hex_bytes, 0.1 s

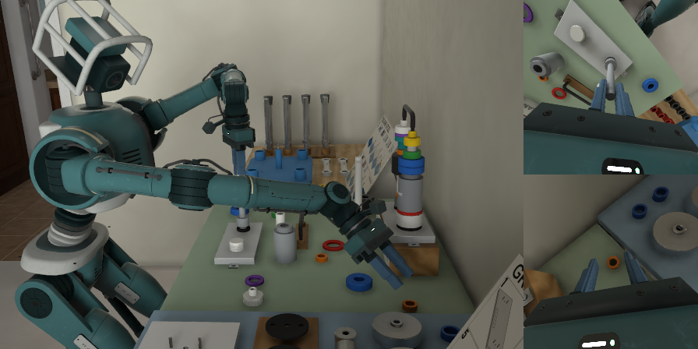R 257 529 976, 60 66 -44, -59 -1 -81, 46. L -78 409 1369, 0 100 0, -40 0 92, 16. Base. Camera 596, -1 29 96, 100 5 0

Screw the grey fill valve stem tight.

8008008008008008009447F4802801801800AB8FFF800800800
